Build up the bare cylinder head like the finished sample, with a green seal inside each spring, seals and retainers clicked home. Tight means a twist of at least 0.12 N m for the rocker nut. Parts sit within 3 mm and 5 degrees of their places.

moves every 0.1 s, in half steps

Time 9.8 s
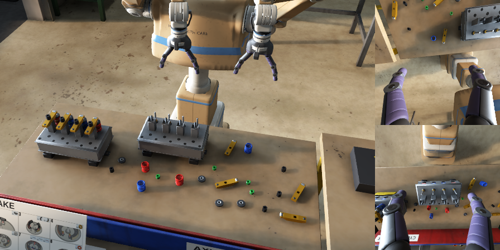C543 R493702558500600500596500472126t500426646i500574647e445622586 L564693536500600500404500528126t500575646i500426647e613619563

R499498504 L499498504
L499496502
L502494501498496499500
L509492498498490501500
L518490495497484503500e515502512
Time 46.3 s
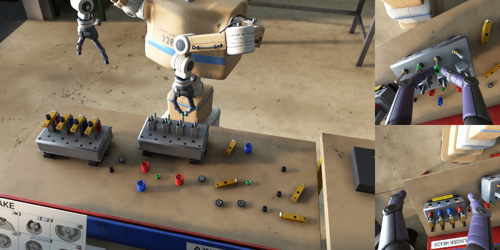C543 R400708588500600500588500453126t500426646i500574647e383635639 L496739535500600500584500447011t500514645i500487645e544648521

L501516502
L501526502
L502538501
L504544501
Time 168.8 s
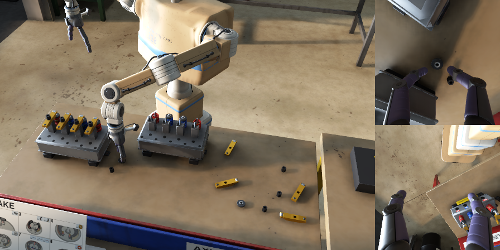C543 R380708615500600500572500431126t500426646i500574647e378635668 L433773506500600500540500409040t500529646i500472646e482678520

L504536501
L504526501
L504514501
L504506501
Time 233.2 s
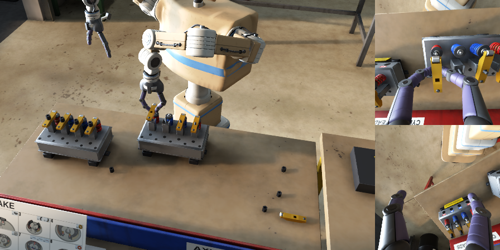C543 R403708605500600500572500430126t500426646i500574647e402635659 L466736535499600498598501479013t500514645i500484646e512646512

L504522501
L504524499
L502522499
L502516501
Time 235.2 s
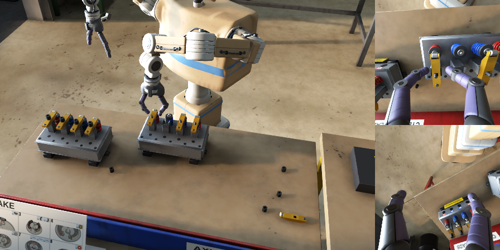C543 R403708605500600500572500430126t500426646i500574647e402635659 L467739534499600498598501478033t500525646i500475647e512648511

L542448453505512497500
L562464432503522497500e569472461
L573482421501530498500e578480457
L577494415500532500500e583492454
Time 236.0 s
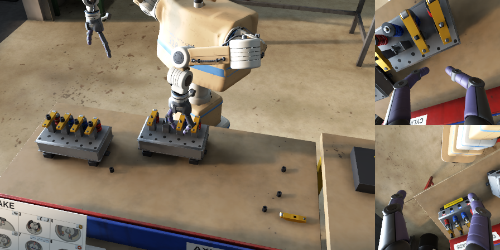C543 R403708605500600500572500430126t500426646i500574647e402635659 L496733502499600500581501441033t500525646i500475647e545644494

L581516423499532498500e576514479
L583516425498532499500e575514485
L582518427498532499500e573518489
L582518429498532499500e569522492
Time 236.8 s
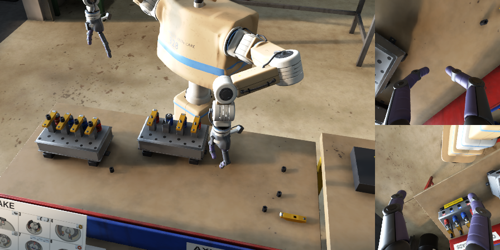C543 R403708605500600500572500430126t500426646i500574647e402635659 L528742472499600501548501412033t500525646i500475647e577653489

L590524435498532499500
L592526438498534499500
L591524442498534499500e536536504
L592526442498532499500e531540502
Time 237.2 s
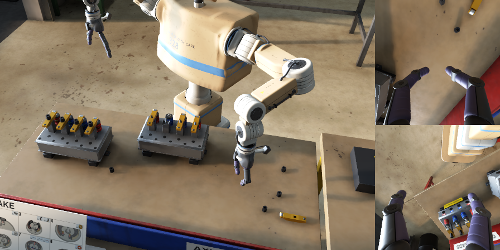C543 R404708605500600500572500430126t500426646i500574647e402635659 L550748457499600501523502403033t500525646i500475647e588662490

L593526447496532499500e524538502
L597528450496534499500e522534504
L595530457496532499500e514532502
L595532462499532498500e510526501
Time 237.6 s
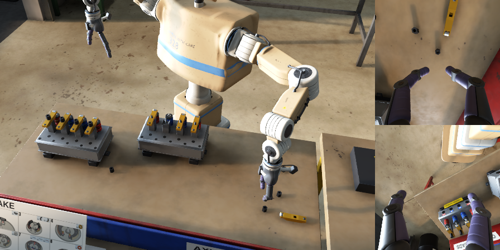C543 R404708605500600500572500430126t500426646i500574647e402635659 L568755448499600501502501400033t500525646i500475647e593669491

L596534466498532499500e507528498
L597536472498530499500e501532496
L582534479496522499500
L563532482496512499500
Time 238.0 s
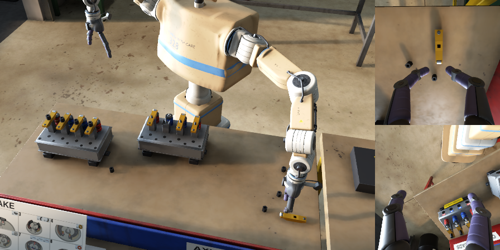C543 R404708605500600500572500430126t500426646i500574647e402635659 L589764441499600501481500402033t500525646i500475647e594675491

L537522487
L519510493499502498500
hold
hold
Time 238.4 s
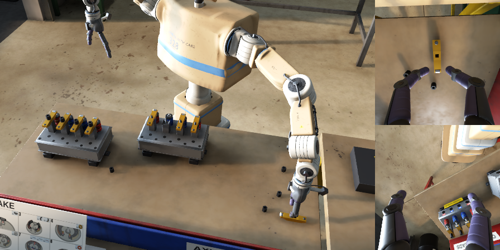C543 R403708605500600500572500430126t500426646i500574647e402635659 L593767439500600500480500402033t500525646i500475647e592677490

hold
hold
hold
L496496505
L495494505
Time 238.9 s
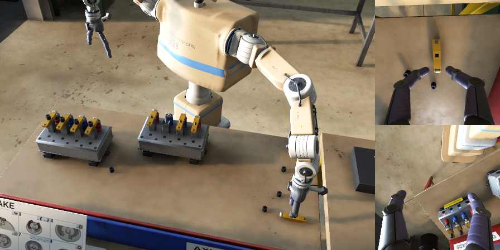C543 R404708605500600500572500430126t500426646i500574647e402635659 L593767439500600500480500402033t500525646i500475647e592677490

hold
hold
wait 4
L501512504
L500528506
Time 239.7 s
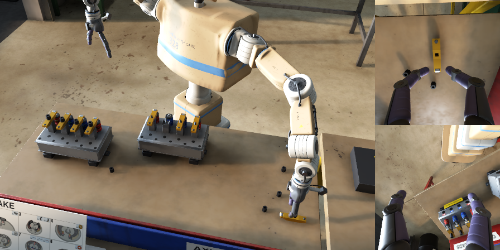C543 R404708605500600500572500430126t500426646i500574647e402635659 L592767439500600500480500402033t500525646i500475647e592677490

L501540504e489530495
L499542504
L501534504
L499524502
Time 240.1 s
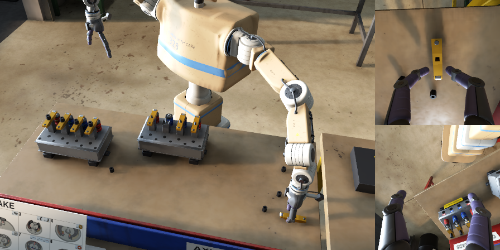C543 R404708605500600500572500430126t500426646i500574647e402635659 L592776439500600500480500402033t500525646i500475647e590683489

L501514502
hold
L499498504
hold
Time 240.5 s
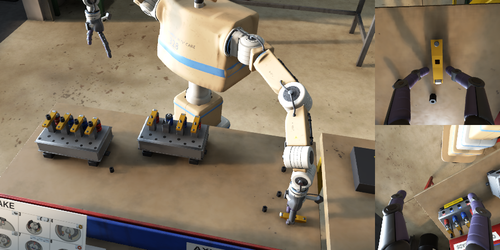C543 R404708605500600500572500430126t500426646i500574647e402635659 L592779439500600500480500402033t500525646i500475647e590684489

hold
hold
Lt500496500i500505500
hold
Lt500496500i500505500
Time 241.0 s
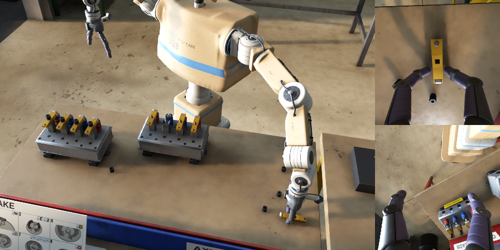C543 R404708605500600500572500430126t500426646i500574647e402635659 L592779439500600500480500402026t500522646i500479647e590684489

Lt500496500i500505500
Lt500496500i500505500
Lt500496500i500505500
Lt500496500i500505500
Lt500497499i500506498
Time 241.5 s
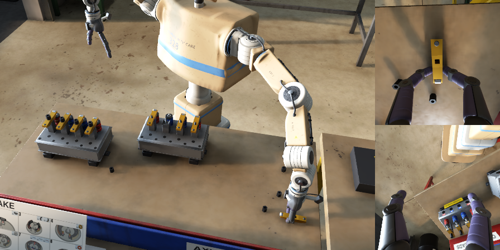C543 R404708605500600500572500430126t500426646i500574647e402635659 L592779439500600500480500402017t500517646i500484647e590684489

Lt500489495i500519491
Lt500480491i500530484
L497490503t500478489i500532482
L492478506t500478489
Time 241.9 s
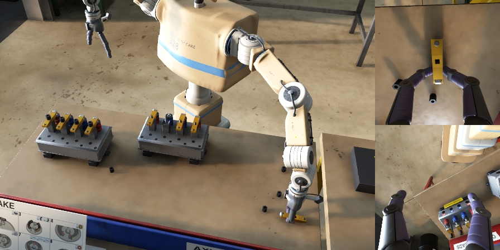C543 R404708605500600500572500430126t500426646i500574647e402635659 L592778439500600500480500402014t500516645i500486646e590684489

L480464513500504500500
L460452526500508500500
L440448538500518500500
L425446548500528500500
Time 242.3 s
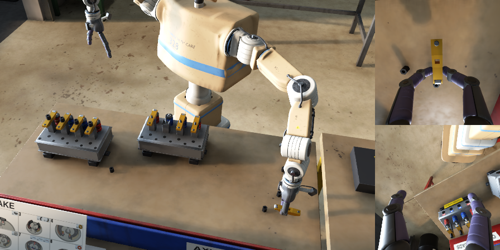C543 R404708605500600500572500430126t500426646i500574647e402635659 L585770444500600500474500403013t500516645i500486646e596679492

L417446554500534500500
L416448556502534501500
L415452560502534501500
L417454560502534501500
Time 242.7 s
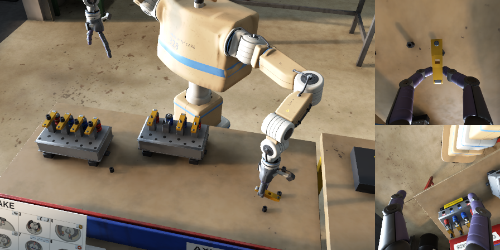C543 R403708605500600500572500430126t500426646i500574647e402635658 L567760455500600499451499413013t500516645i500486646e599676494

L417456562502534501500e480474490
L412454565504534501500e469464483
L416456566504534501500e459458483
L419460567502534501500e457458484
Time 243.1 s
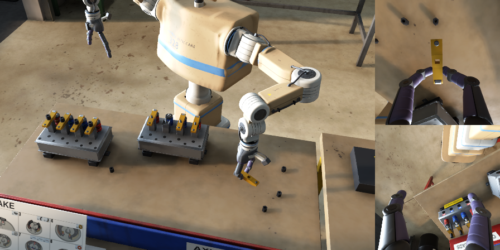C543 R403708605500600500572500430126t500426646i500574647e402635658 L550751467500600499431499428013t500516645i500486646e594670492

L419458569502534501500e448452484
L419460569502534501500e440450484
L418462571504534501500e431444487
L418462573504534501500e424444492
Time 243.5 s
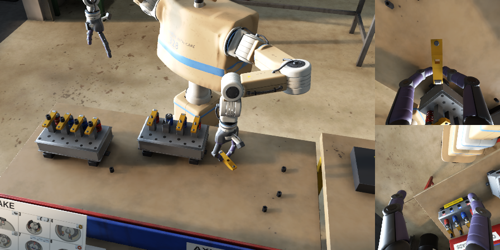C543 R404708605500600500572500430126t500426646i500574647e402635658 L533743481500600499415499447013t500516645i500486646e583660489

L420462574502534501500
L419464575502536501500
L422468574504534499500
L421470576504534499500
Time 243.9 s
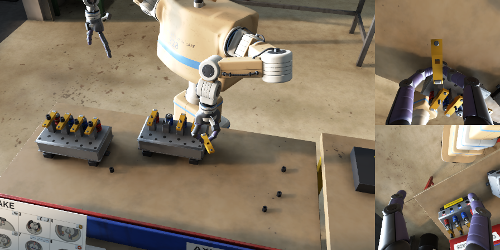C543 R403708605500600500572500430126t500426646i500574647e402635658 L516736496500600499405500470013t500516645i500486646e566650489

L421472578502534501500e408464516
L425474579502534501500e409466523
L424478581502534501500e407472529
L424484581502534501500e406478532
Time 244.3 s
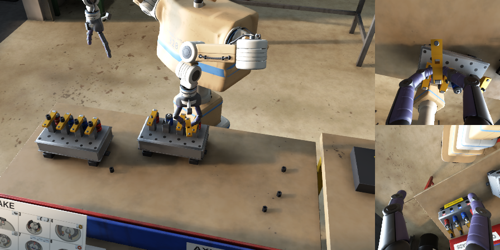C543 R403708605500600500572500430126t500426646i500574647e402635659 L502732510500600499400500491013t500516645i500486646e547643494

L427492578502534501500
L427498579501534502500
L439506571501526502500
L454512554499516502500
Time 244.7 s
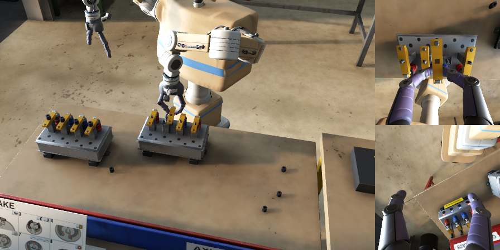C543 R403708605500600500572500430126t500426646i500574647e402635658 L484731528500600500401500517013t500516645i500486646e528641502

L470510533499508502500
L486504515
L497500503
hold
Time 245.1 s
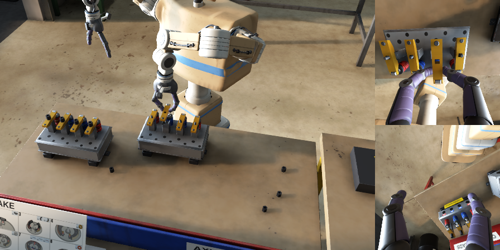C543 R403708605500600500572500430126t500426646i500574647e402635658 L480733532500600500402500521013t500516645i500486646e522642505

hold
hold
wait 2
L506498500
L509498498
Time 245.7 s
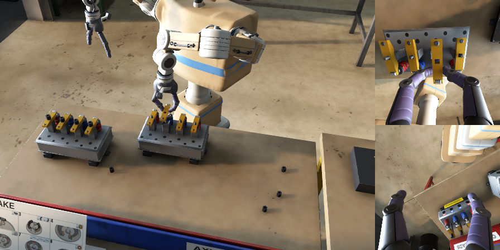C543 R403708605500600500572500430126t500426646i500574647e402635659 L480733532500600500402500521013t500516645i500486646e523643505

hold
hold
hold
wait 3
L504502501496500501500
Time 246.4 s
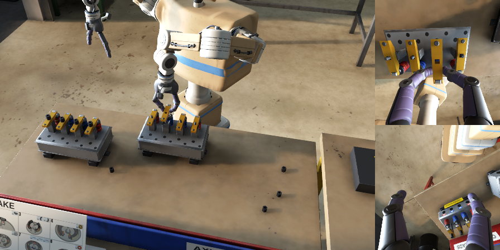C543 R403708605500600500572500430126t500426646i500574647e402635659 L481733532500600500402500521013t500516645i500486646e523643504

L504506501494500500500
L504510501
L502514501
L504518501
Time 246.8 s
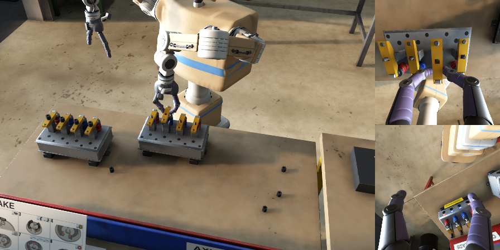C543 R403708605500600500572500430126t500426646i500574647e402635659 L480736532500600497402500521013t500516645i500486646e521644505

L504522501
L504524501
L502522501
L502516501
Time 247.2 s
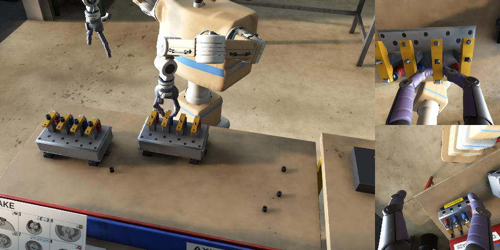C543 R403708605500600500572500430126t500426646i500574647e402635659 L481741532500600497402500521013t500516645i500486646e519647504

L502510501
hold
hold
hold
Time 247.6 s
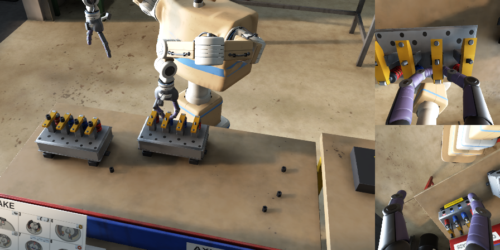C543 R403708605500600500572500430126t500426646i500574647e402635659 L480743532500600497402500521013t500516645i500486646e519648504

L504498499t500489496i500517493
Lt500499500i500501500
Lt500502500i500498500
Lt500504500i500496500
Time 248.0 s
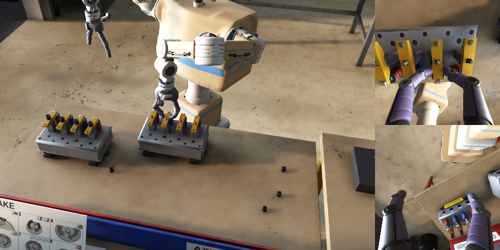C543 R403708605500600500572500430126t500426646i500574647e402635659 L480743532500600497402500521017t500518646i500484646e519648504

Lt500505500i500494500
Lt500506500i500494500
Lt500503500
hold
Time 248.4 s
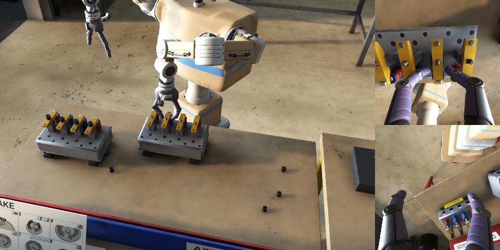C543 R403708605500600500572500430126t500426646i500574647e402635659 L481743532500600497402500521029t500524645i500478646e519648504

L504490501
L504478501
L508460492502498501500e523472500
L518446478504496499500
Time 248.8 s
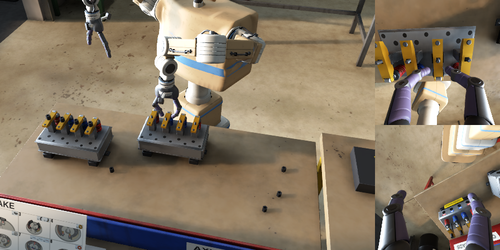C543 R403708605500600500572500430126t500426646i500574647e402635659 L481739531500600497402500520030t500524645i500477646e521645504

L533450461506486500500
L547468442504474499500
L555488434502464499500
L558500431500460500500
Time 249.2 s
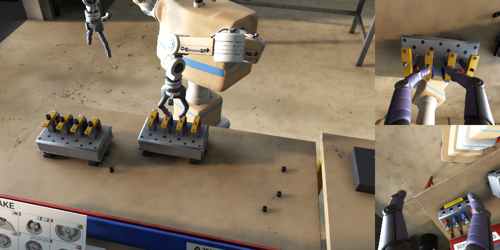C543 R403708605500600500572500430126t500426646i500574647e402635659 L489732521500600501400500503030t500524645i500477646e535643498

L558508433498462499500
L557512435498462499500
L559516437498462499500
L561518436500462500500e565522481
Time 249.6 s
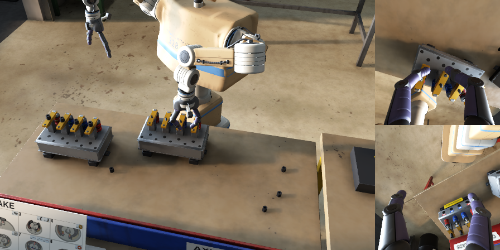C543 R403708605500600500572500430126t500426646i500574647e402635659 L501735506500600500403500475030t500524645i500477646e550647491

L561520436500462500500e564522484
L559520437498462499500e557522489
L561522438499460498500
L560522440499462498500
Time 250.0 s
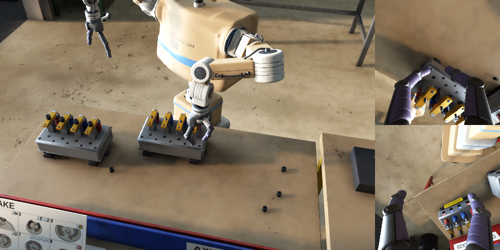C543 R403708605500600500572500430126t500426646i500574647e402635659 L513739493500600500414500449030t500524645i500477646e564652488

L562522440500462500500
L561522442498462499500
L561524444498460499500
L561524444498462499500
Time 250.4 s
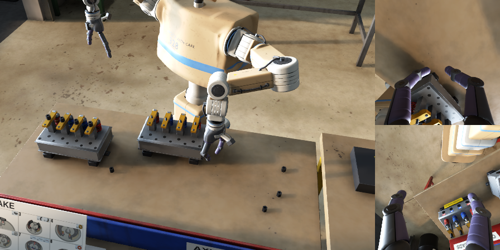C543 R403708605500600500572500430126t500426646i500574647e402635659 L526745480500600501432500427030t500524645i500477646e576659487

L565524445498462499500
L564524447498462499500
L564526449498462499500e531520506
L566526449498462499500e527516507
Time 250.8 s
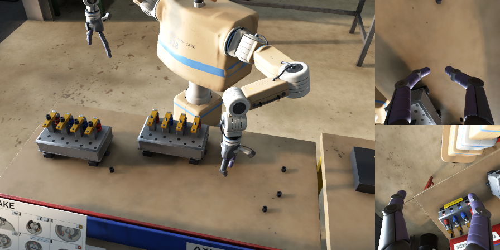C543 R403708605500600500572500430126t500426646i500574647e402635659 L538750469500600501451500413030t500524645i500477646e585664489

L567524452498462499500
L568524454498460499500
L570526455498460499500
L569528459498462499500
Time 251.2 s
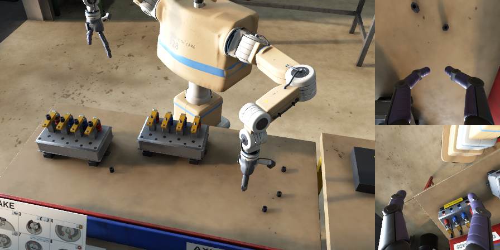C543 R404708605500600500572500430126t500426646i500574647e402635659 L554757457500600501482500402030t500524645i500477646e592669491

L570528463498464499500
L571526468499464498500
L562522471498468499500e504520501
L548520476498474499500e501520498
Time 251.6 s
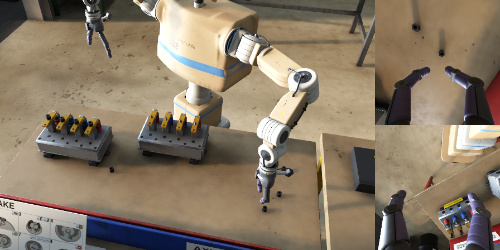C543 R404708605500600500572500430126t500426646i500574647e402635659 L568763449500600501508501400030t500524645i500477646e595673492

L531514486498484499500
L516506494498490499500
hold
hold
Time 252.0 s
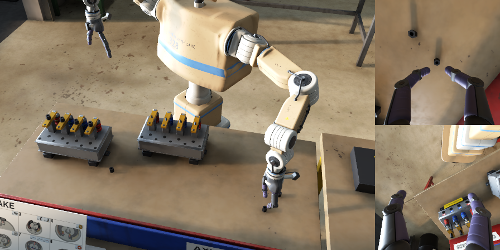C543 R404708605500600500572500430126t500426646i500574647e402635659 L573766447500600500516500401030t500524645i500477646e595675492

hold
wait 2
L496496505
hold
hold
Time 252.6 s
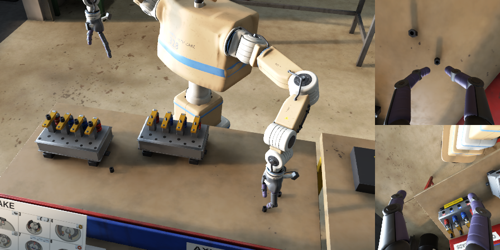C543 R404708605500600500572500430126t500426646i500574647e402635658 L572766447500600500516500401030t500524645i500477646e595675492

L499496504
hold
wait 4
L501510502
L501526502501498498500
